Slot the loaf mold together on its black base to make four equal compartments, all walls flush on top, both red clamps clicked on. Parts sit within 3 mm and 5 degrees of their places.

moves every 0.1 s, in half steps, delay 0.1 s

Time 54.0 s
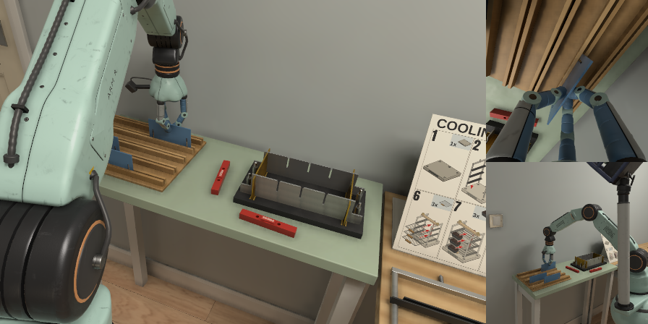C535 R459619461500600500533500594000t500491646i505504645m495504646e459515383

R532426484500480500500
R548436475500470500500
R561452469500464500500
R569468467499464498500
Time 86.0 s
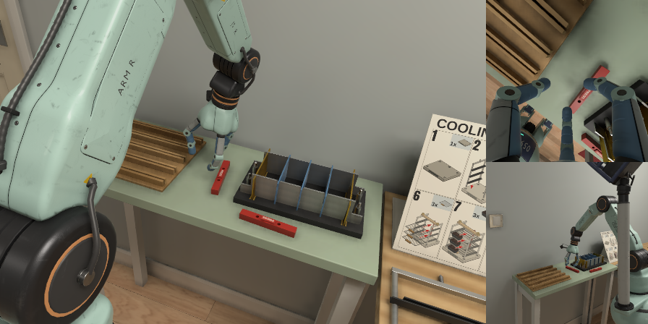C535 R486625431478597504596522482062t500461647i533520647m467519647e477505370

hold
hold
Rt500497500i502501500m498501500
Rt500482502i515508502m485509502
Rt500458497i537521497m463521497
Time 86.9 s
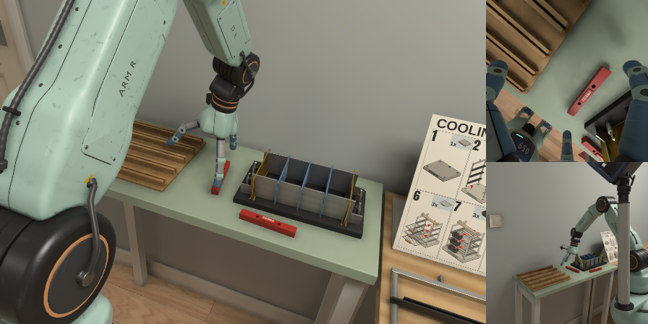C535 R487625432478597504596522482142t500399634i590552634m409553633e477505370

Rt500492493
Rt500495495
Rt500499498m499501499
R500506500t500508506i492495505m508496505
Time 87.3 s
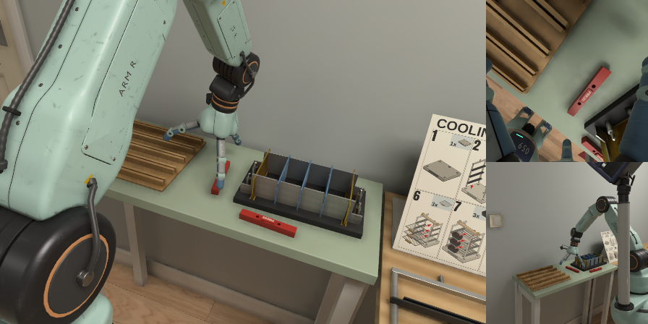C535 R487625432478597504596522482142t500392628i595555629m405555629e477505370

R497518499t500511509i489493508m511494508
R497530499t500511509m511494507
R498534501t500511508i491495506m510494507
R500528500t500511508i489494508m511494509
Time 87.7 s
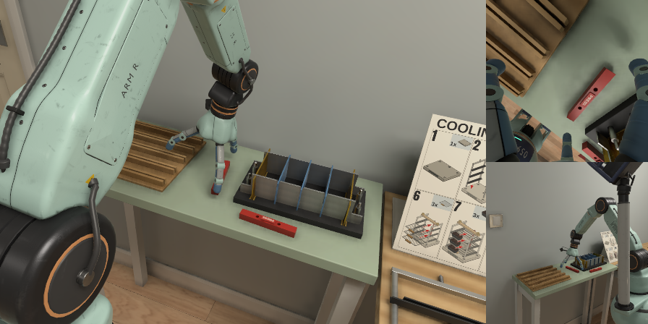C535 R486631432478597504596522482142t500404638i584548637m417548637e478508372

R500516500t500511507i488494508m509495507
R500506500t500510506i490494507m510494507
R500502500t500509503i490494504m511493504
Rt500507502i491494502m511494502
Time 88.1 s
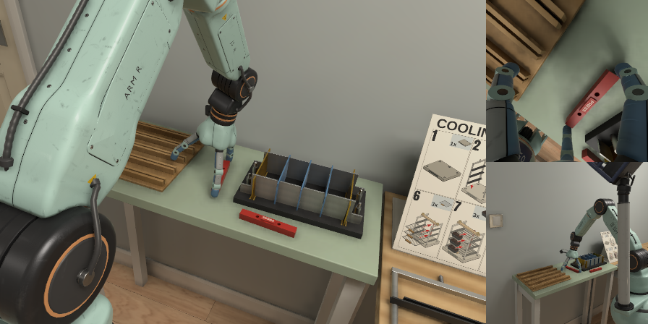C535 R486633431478597504596522482142t500418646i572541646m429541646e478509373

Rt500506501i498499501m504498501
Rt500504500m500501501
Rt500504500i496500502m502500502
Rt500496500i490496503m510496503
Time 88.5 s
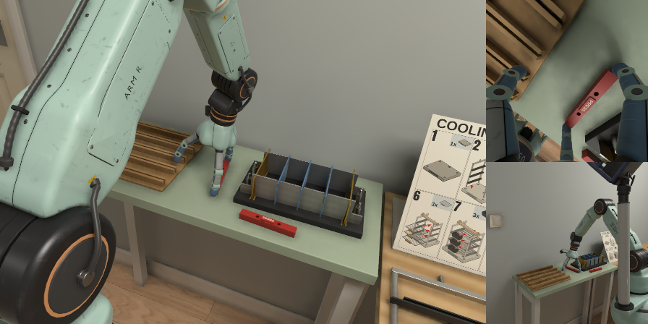C535 R486633431478597504596522482142t500425647i571540646m429540646e478509373

Rt500498501i485493504m515492503
Rt500502502i483491504m518491504
Ri483493504
R500496500
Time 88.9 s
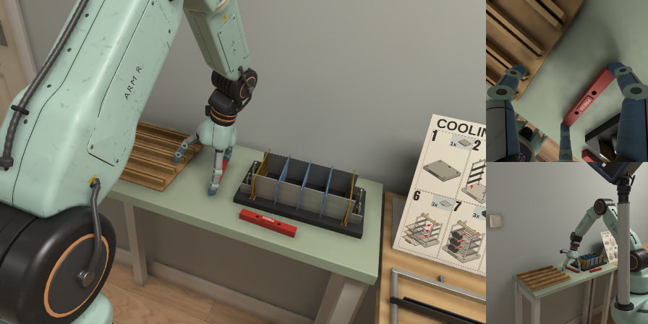C535 R486633431478597504596522482138t500425649i570535646m431534647e478509373

R500480500
R503458501502502499500
R506434499501506497500
R516422496497510495500
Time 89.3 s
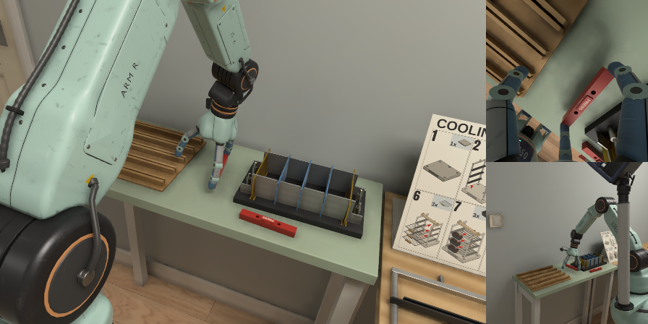C535 R487624431479598505595522480137t500426649i570534646m431534647e477504369

R540426495498512492500
R562442493499512494500
R566472493497512495500
R562500493498508496500
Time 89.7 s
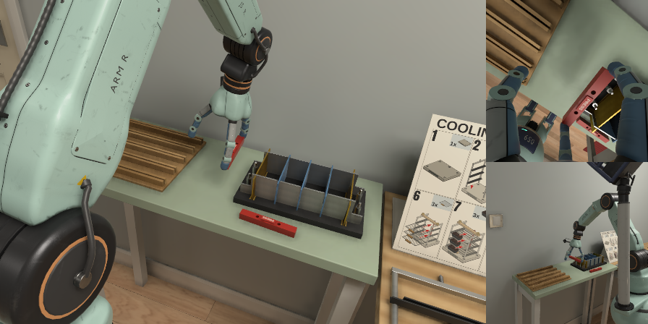C535 R498612430484599506594517471137t500426649i570534646m431534647e477500363

R545516495499504498500
R529520496
R518524495499500498500
R513526495
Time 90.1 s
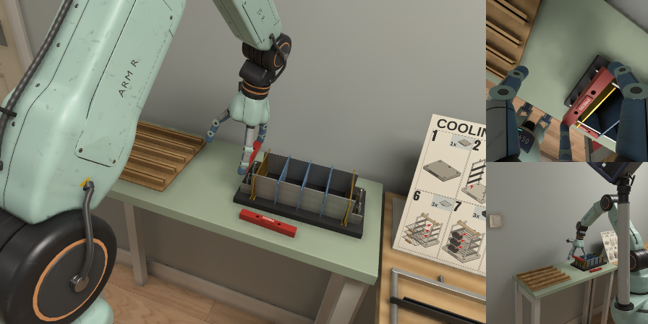C535 R506616429485599505594516469137t500426649i570534646m431534647e481502365

hold
R502504499
hold
hold
hold
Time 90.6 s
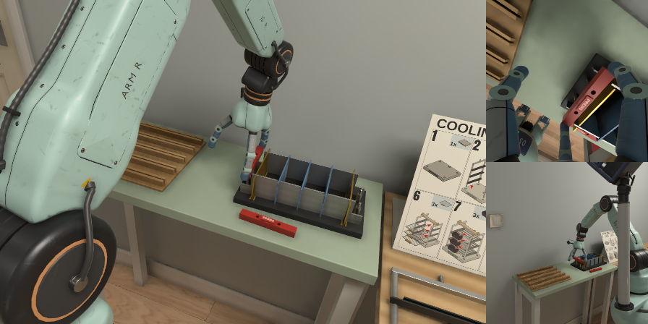C535 R507618429485599505594516469137t500426649i570534646m431534647e482503365

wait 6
R500498500
R500482500
R504464498
R517446494
R534440487
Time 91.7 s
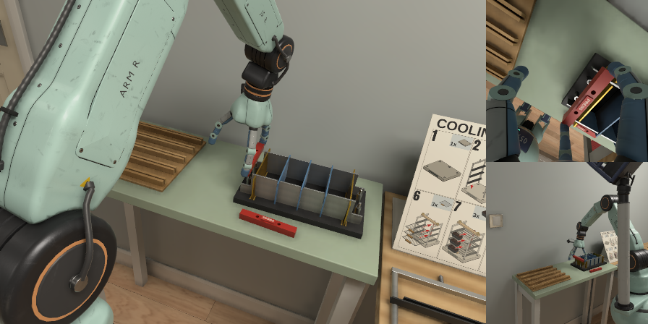C535 R507613428485599505594516469137t500426649i570534646m431534647e481501362

R550474483
R557516480498500501500
R540536486
R516536496
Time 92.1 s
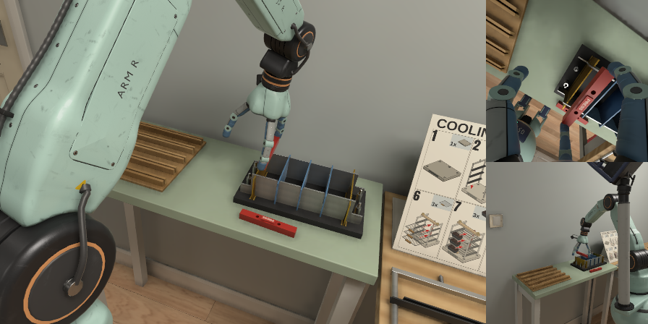C535 R518610425485599505594516469137t500426649i570534646m431534647e485502362

R502526499
R498514501
R500506500
R500502500
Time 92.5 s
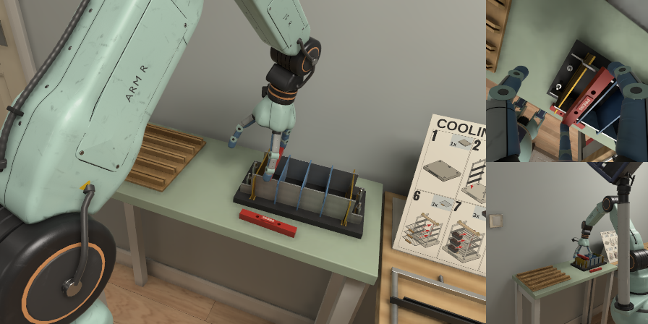C535 R519615425485599505594516469137t500426649i570534646m431534647e487504363

hold
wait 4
R500500500t500499499i486495503m514495503
R500498500t500494498i494500502m506500502
Rt500487494i505507497m495507497
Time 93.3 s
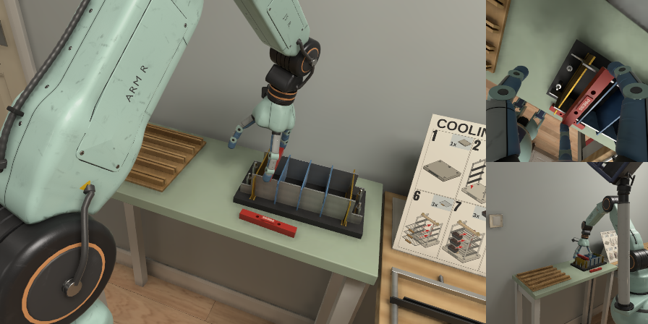C535 R519615424485599505594516469136t500425648i570533646m431533647e486503363

Rt500485493i510510495m490510495
Ri510510494m490510494
Ri506507496m494508496
Ri501504499m498504499
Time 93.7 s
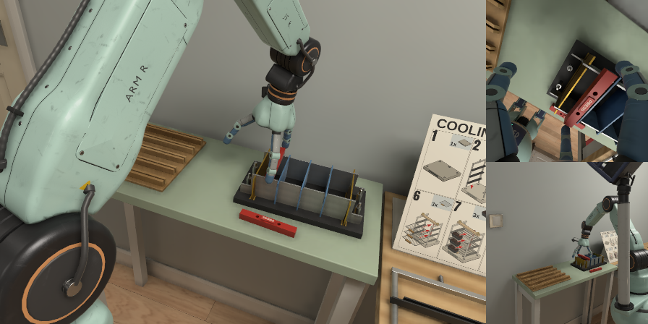C535 R519615424485599505594516469142t500410642i579543642m422543642e486503363

Ri499501500
hold
R500496500
R500482500
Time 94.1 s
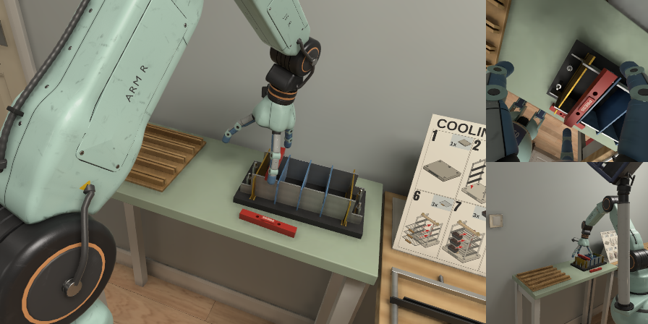C535 R519614424485599505594516469142t500409641i578545641m421546641e486503363

R500466500501502502500
R502464499503500510500
R502470499506500521500
R504476498510500529500
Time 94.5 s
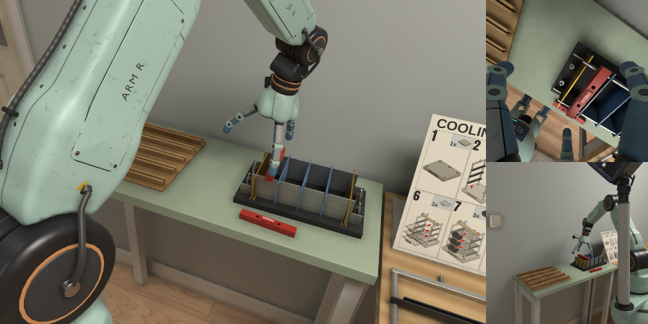C535 R519607424477597507592524469142t500409641i578545641m421546641e487502361

R502480499511500530500
R498490501506500521500
R496500502
R496504502
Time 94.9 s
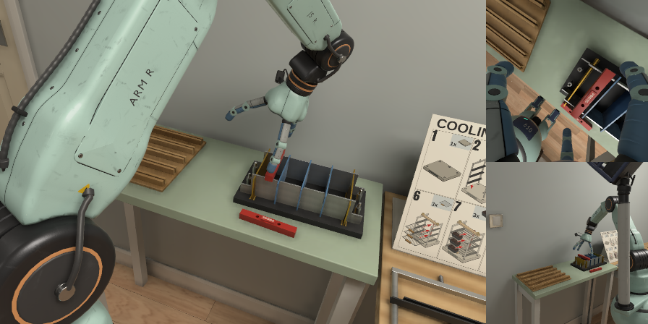C535 R518605425463592512587539471142t500409641i578545641m421546641e491504361

hold
R500500500
hold
R500502500
R504514498
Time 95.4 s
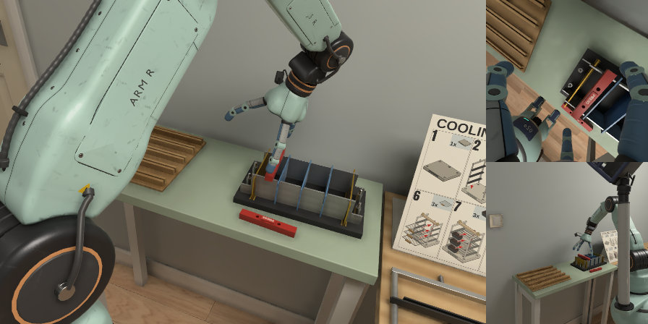C535 R518605425463592512587539471142t500409641i578545641m421546641e491504361

R505526497500498500500
R506532499
R502530499t500505504i496498503m508496505
R500518500t500511505i491495505m513493505
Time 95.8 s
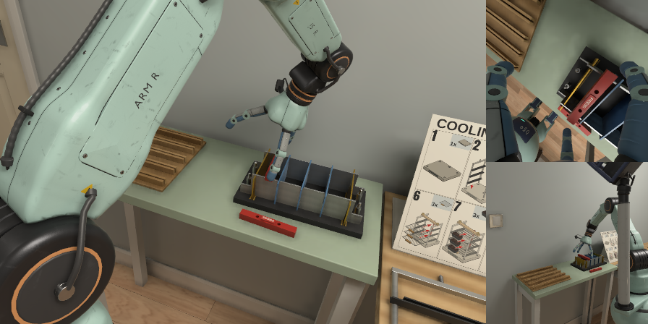C535 R519611424463592512587539471142t500410642i578545642m422545642e493507363

R500508500t500512505i491495505m513493504
Rt500509502i491495503m509494501
Ri496498502m501500501
Rt500503500m500501501
